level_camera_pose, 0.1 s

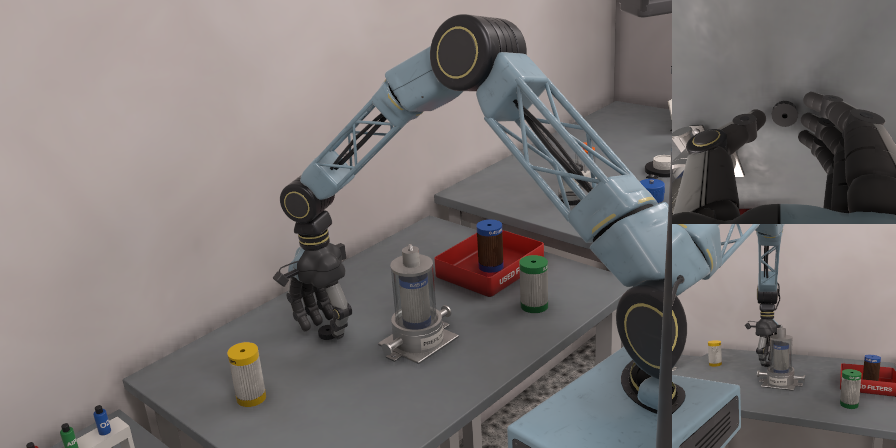R -123 926 1532, 1 100 -1, -59 2 81, 48, tips 0 -37 176, 30 34 178, 0 34 178, -30 34 178. Camera 966, -5 42 91, 99 11 0
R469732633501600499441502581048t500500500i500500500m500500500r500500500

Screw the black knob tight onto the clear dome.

R469735633501600499441501581027t500512500i500489500m500489500r500489500
